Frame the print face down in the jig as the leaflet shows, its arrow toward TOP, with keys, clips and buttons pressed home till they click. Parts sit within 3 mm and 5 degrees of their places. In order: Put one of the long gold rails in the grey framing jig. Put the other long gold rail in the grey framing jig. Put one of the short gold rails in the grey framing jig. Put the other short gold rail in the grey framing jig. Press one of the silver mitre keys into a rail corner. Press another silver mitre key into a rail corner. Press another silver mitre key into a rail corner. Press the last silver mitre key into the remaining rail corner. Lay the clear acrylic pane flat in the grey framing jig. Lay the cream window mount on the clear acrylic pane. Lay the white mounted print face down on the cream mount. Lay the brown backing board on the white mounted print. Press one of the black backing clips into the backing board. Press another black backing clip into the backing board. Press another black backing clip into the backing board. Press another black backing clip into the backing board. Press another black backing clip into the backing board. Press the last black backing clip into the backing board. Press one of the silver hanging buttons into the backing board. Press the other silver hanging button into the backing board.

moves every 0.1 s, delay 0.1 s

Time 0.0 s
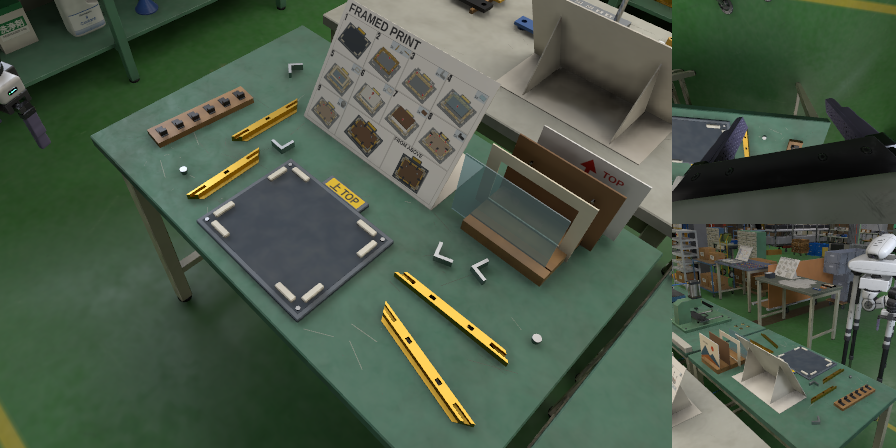C552 R360669432499600500411499545110e290629378

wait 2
R500501500e499498500
Re498495500
Re498493501
Re497492501
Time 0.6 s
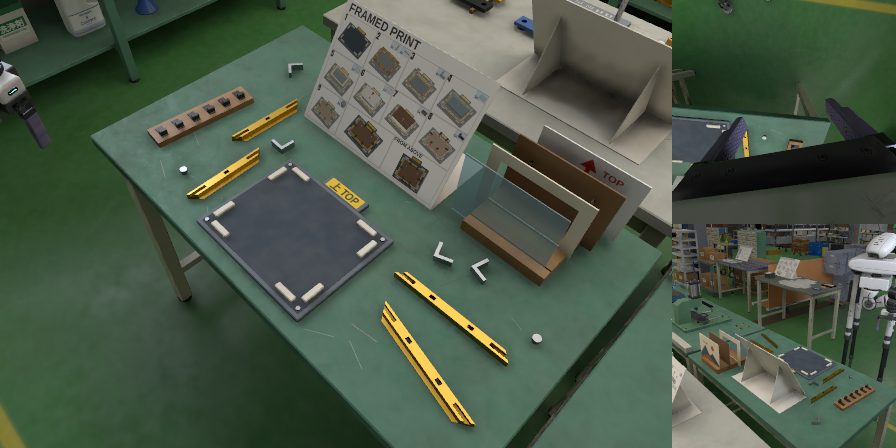C552 R360669432499600500411499545110e289628378

Re497490501
Re498489501
Re498491500
Re498492500
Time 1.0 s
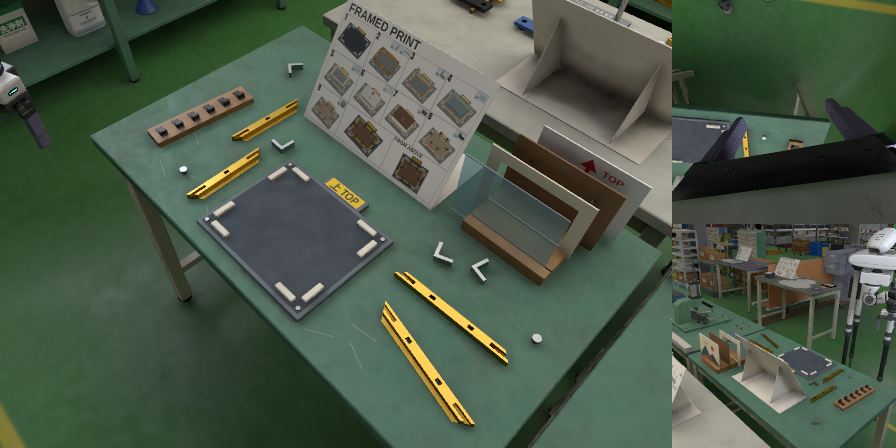C552 R360669432499600500411499545110e288624379

R500499500e499494501
Re499495500
hold
hold
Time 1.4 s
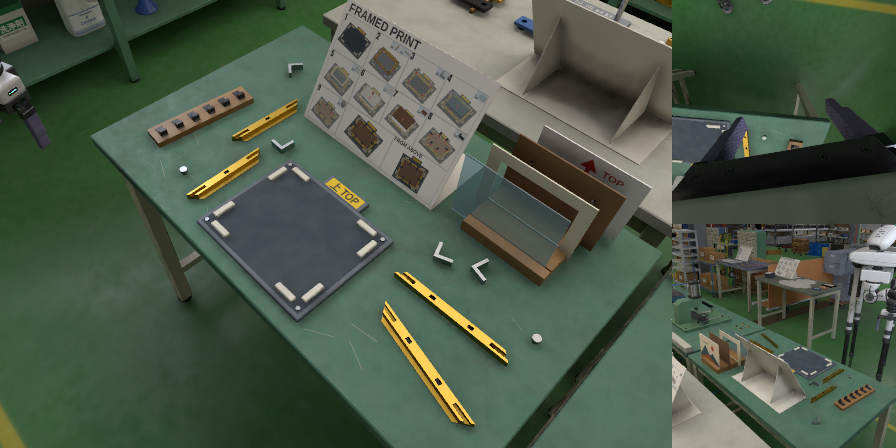C552 R360669432499600500411499545110e288621379

hold
B505497499
B515491497
B528484494
B539477491
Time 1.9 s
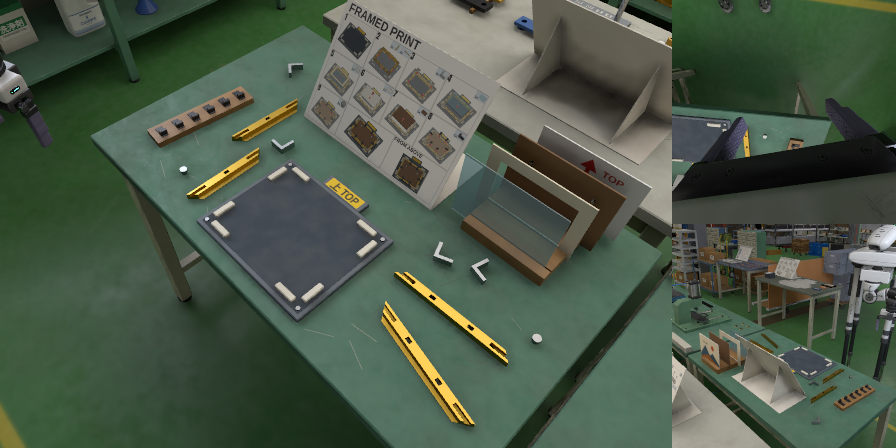C552 R362669433500600501411499545110e290621380

B547472489
B552469488
B553468488
B551469489
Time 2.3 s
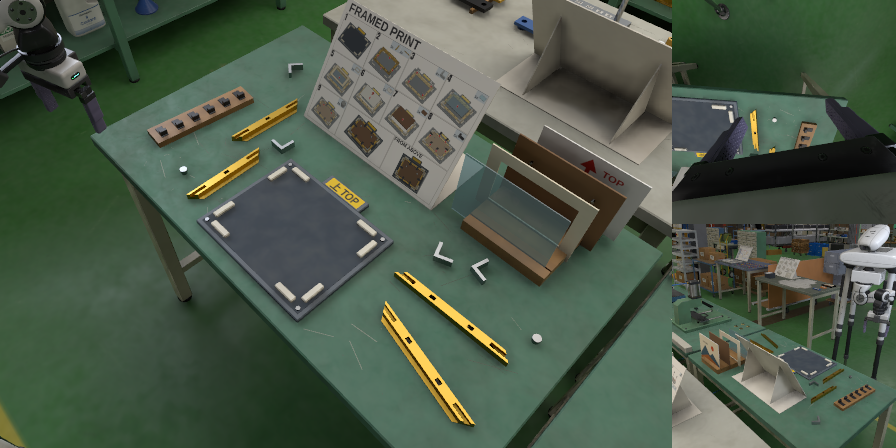C552 R386669444499600500412499548110e312621393

B545473490
B536478492
B525485494
B513492497
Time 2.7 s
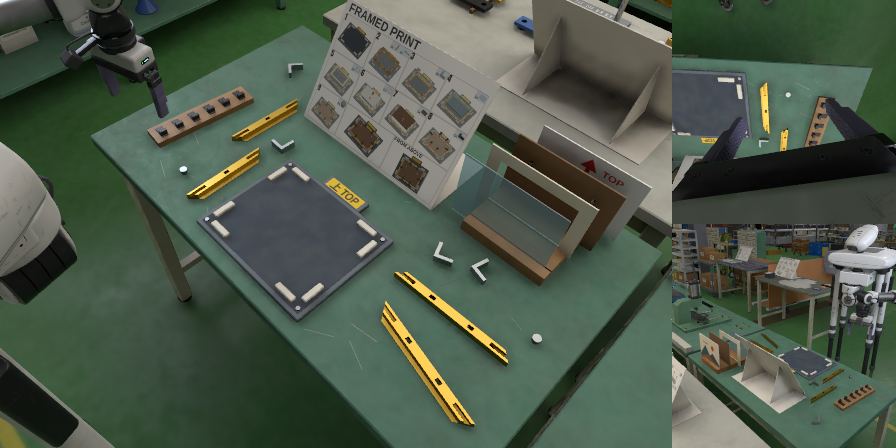C552 R411669454499600500414499550110e335621406

hold
hold
hold
hold
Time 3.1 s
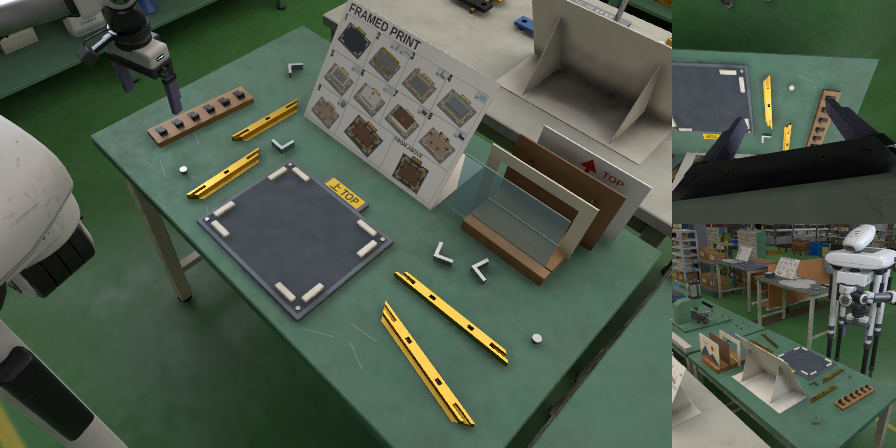C552 R414669456499600500414499551110e339621408

hold
hold
hold
R513505489500497500460
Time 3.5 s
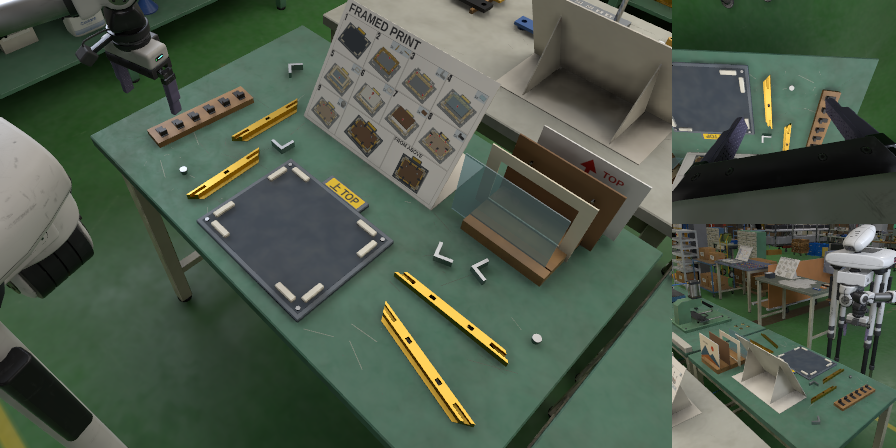C552 R414669456499600500414499551110e339621408

R527510478500494500460
R538513469500491500460
R543515464500489500460
R545516462500489500460
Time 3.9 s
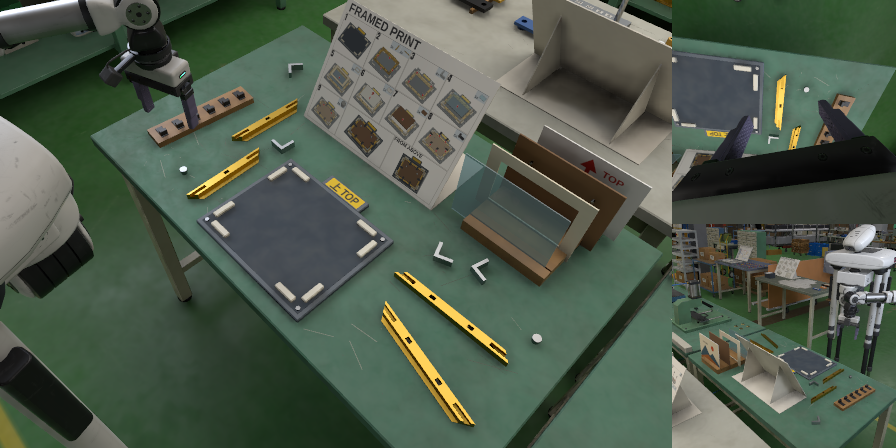C552 R426674446499600501409499542084e342620411

R546517462499489500467
R546517462499489499500
R546517461500489499500e540491525
R546516461500489500500e546491526
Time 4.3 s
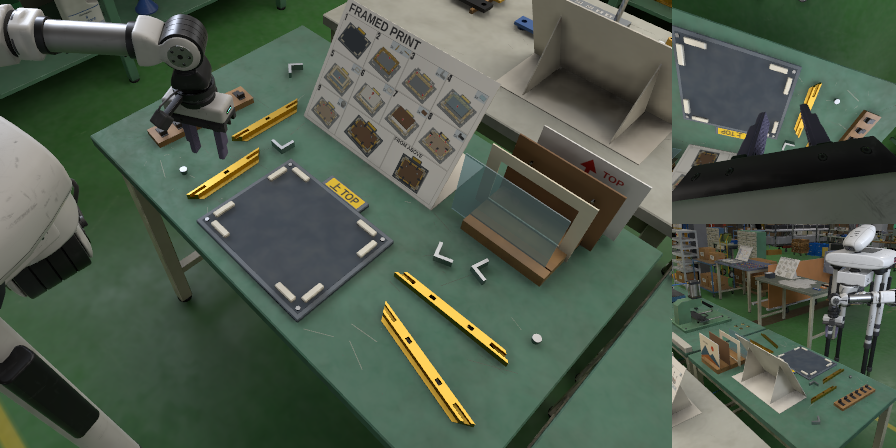C552 R446681430499600500404499527044e354618421

R546516461499489500500e552493525
R546517462499489499500
R546517462500489499500
R546517461500489500500
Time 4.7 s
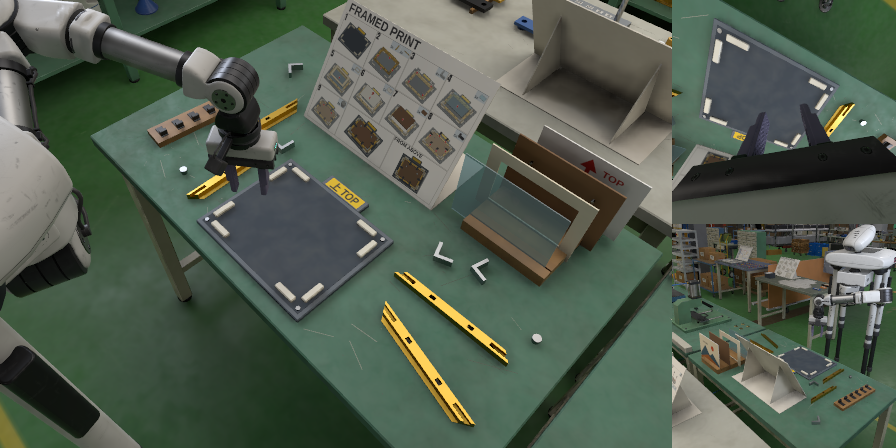C552 R465688414499600500401499511044e376614432

R546517461500489500500
R546517462500489499500
R546517462500489499500
R546516461499489499500
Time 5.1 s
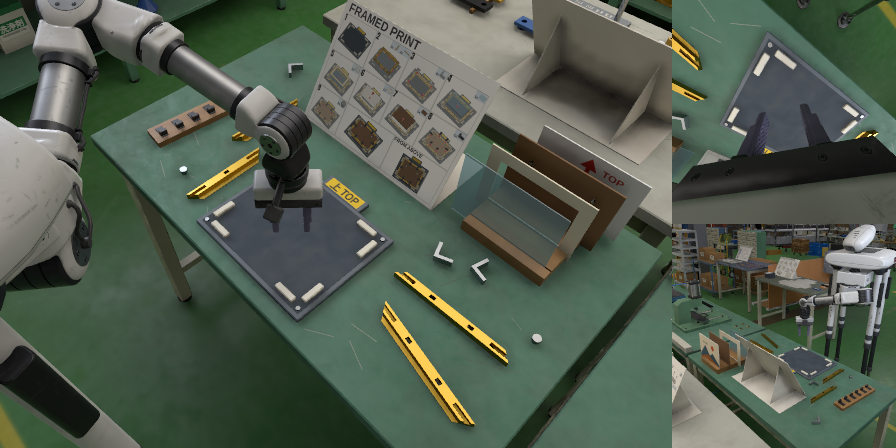C552 R485695398499600500400499494044e404614438

R546516461499489499500
R545516462500489500500
R545515462500489500500
R546514461500489499500
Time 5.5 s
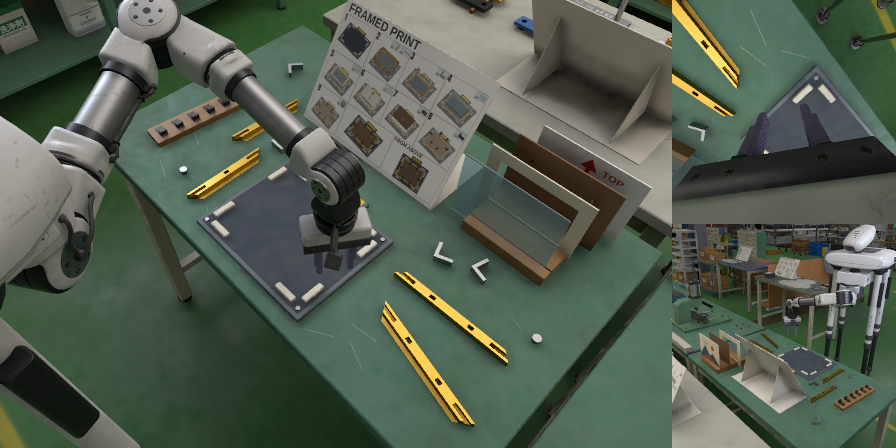C552 R505702381499600500402499478044e433618435

R546514461500489499500
R546515462500489500500
R547515462500489500500
R546517462500489499500
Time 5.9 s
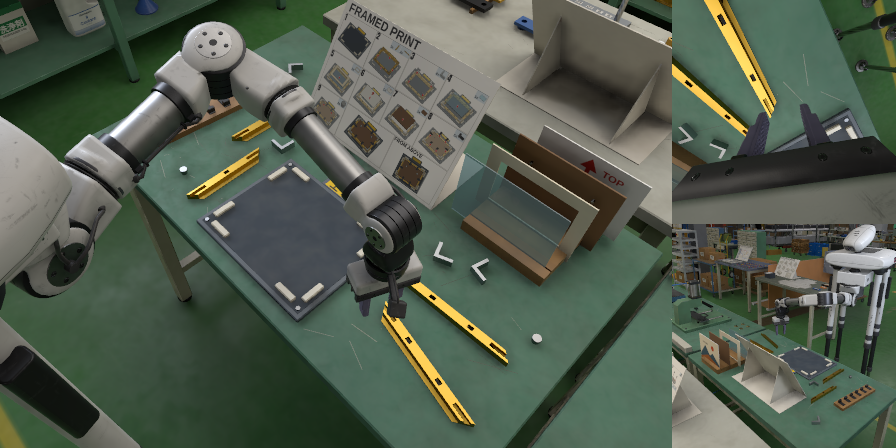C552 R524708365499600500407499463044e457624424

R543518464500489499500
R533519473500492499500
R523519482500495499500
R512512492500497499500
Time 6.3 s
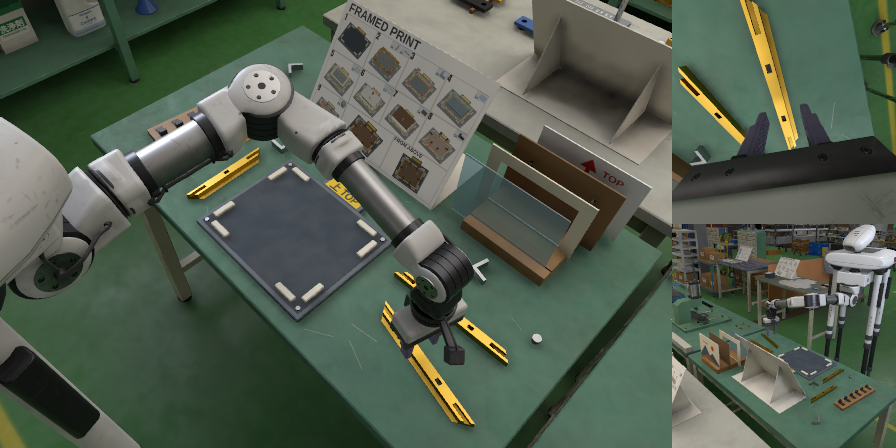C552 R541716352500600500413500450044e475631410

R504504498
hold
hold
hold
